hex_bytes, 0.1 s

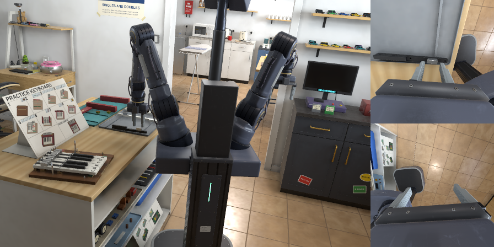R 554 436 1663, 0 100 0, 100 0 6, 110. L -208 635 1613, 4 100 0, 96 -4 -27, 38. Base. Camera 1544, 3 35 93, 100 -8 0

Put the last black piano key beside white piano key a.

8008008008008008000008047FE844800800800A6F800800800
